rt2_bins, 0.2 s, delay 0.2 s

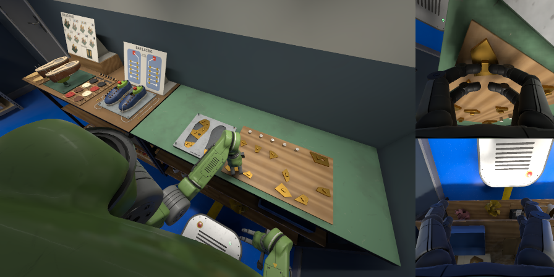R 189 -188 686, 0 0 -100, 0 100 0, 126, tips 18 -74 147, 18 74 147, -18 74 147, -18 -74 147. L 442 38 843, 13 -24 -96, 88 47 0, 11, tips 18 13 131, 18 -14 131, -18 -14 130, -18 13 130. Base. Head 27 54. Camera 96 33 1537, 52 26 -81, 46 -89 0

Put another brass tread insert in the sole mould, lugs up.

0 128 128 128 128 128 128 0 128 128 128 128 128 128 128 128 128 128 128 128 128 128 128 128 128 128 230 128 130 128 128 126 128 128 131 128 128 126 128 128 128 128 128 128
